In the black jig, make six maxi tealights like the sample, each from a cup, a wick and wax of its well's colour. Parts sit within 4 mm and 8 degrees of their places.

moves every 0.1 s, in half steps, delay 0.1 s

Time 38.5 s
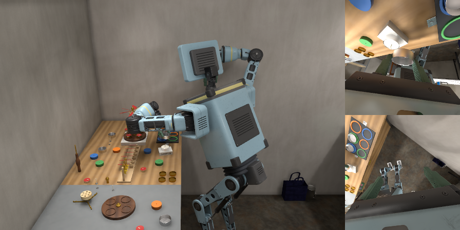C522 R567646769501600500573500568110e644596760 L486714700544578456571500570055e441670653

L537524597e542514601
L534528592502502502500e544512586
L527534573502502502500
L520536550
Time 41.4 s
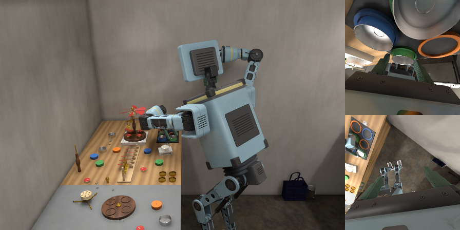C522 R567646769500600500573500568110e644596760 L495731725542579455573500568066e453678676

L530442514500500500504e505468517
L550454523500498500500
L560476523
L545492493500496500500
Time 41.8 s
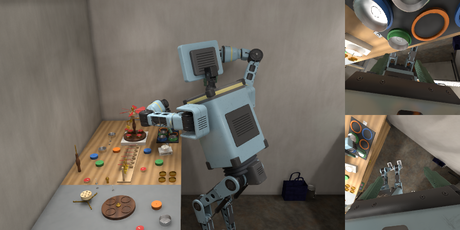C522 R567646769500600500573500568110e644596760 L504720729542579455573500568070e456673682

L522498456
L498500421500494500500
L485500401502490500500
L478500394502488500500e443498395
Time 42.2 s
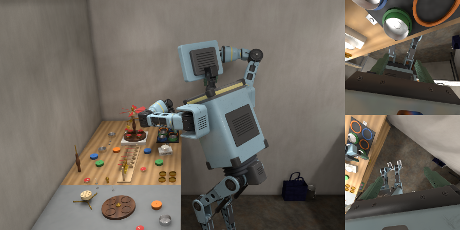C522 R567646769500600500573500568110e644596760 L507720718543579457570500571070e448675669

L474500397500490500500
L470500397500490502500
L470500395500488502500
L470498395500488500500
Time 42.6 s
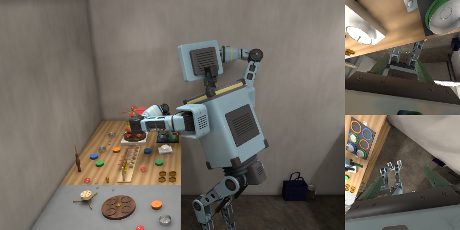C522 R567646769500600500573500568110e644596760 L501720695545581462564500577070e439674644

L468498396500488500500
L466500398500488502500
L466500398500490502500
L466500398500490502500
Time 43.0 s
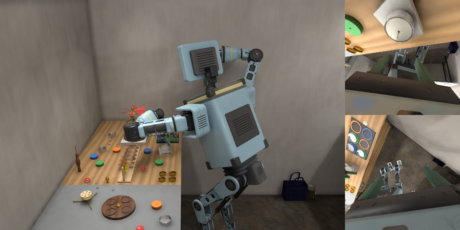C522 R567646769500600500573500568110e644596760 L494720672548581467556500583070e439671615

L466500400500488500500
L466500398500488500500
L466500398500490502500
L466500400500490502500
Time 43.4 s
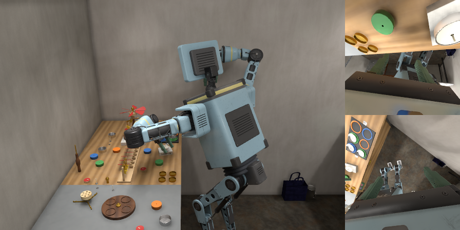C522 R567646769500600500573500568110e644596760 L487720649550582472549499587070e449664586

L464500400500488502500
L466500398500488502500e588464403
L468500398498490502500
L468500400500490502500
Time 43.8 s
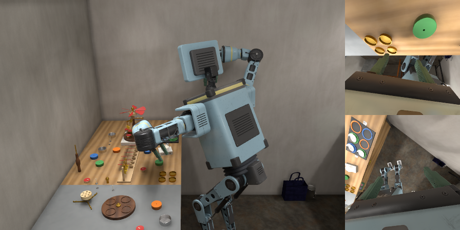C522 R567646769500600500573500568110e644596760 L480720627551583478541499591070e469656564

L468500398500488502500
L470500397498488502500e588472452
L472500397498490502500e583478461
L472500397500490502500e574480470
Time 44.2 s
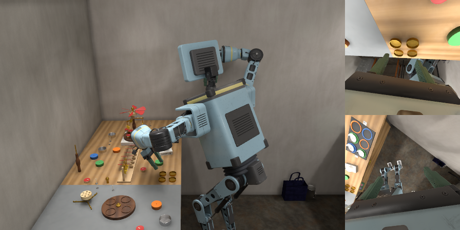C522 R567646769500600500573500568110e644596760 L473720604552584482533500594070e488649553

L474500395500488502500e567482477
L478500396498488502500e560484483
L482502396498490502500e543470493
L482500394499490504500e532462499
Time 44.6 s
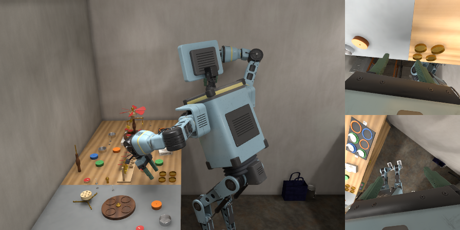C522 R567646769500600500573500568110e644596760 L468720581552584487524500597070e501645549

L484500393501488504500e526476500
L490500396500488502500e528492496
L498500393498490502500e524498496
L504500394498490502500e524500496
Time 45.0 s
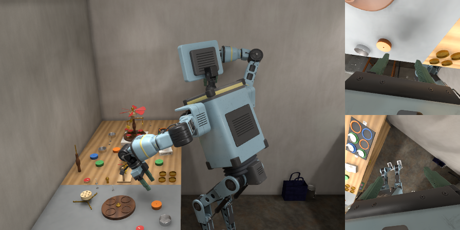C522 R567646769500600500573500568110e644596760 L466720558551585492515500599070e507641549

L514500395500488502500e524502496
L527500401500490502500e528502496
L544502406498492502500e536500496
L558504414498494502500e544500497
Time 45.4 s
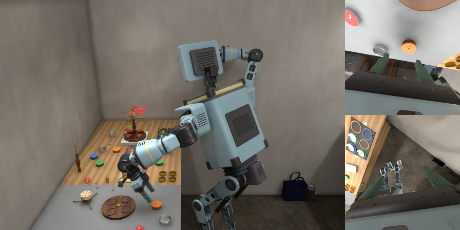C522 R567646769500600500573500568110e644596760 L470720535551586497507499600070e513642548

L567506425e538488500
L560512440500498500500e523480503
L544518455
L523520476
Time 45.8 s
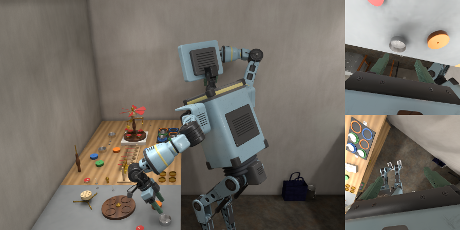C522 R567646769500600500573500568110e644596760 L483722520550586498504499600070e519640548

L509520491498500500500
L502514498
L500508500
hold
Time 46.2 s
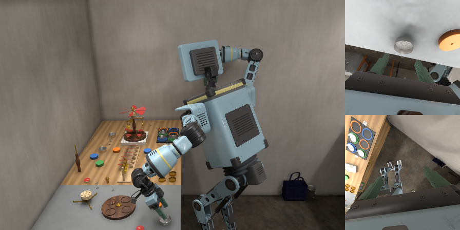C522 R567646769500600500573500568110e644596760 L485726518550587498504500600070e519641548

hold
hold
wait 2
L498512500500500500497
L498526498500500500496
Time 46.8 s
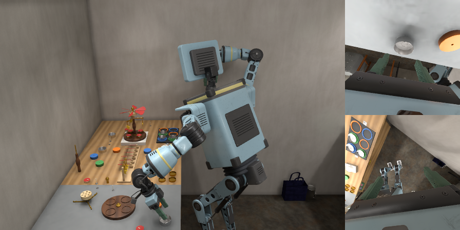C522 R567646769500600500573500568110e644596760 L485727518550587498504500600067e519642548

L497540496500500500497
L498546498
L498534500
L500518500
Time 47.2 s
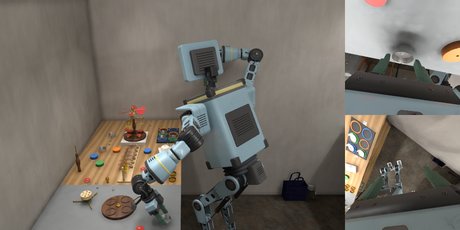C522 R567646769500600500573500568110e644596760 L485735518550586498504500600064e516647547

hold
hold
L500500500500500500497
L500500500500500500496
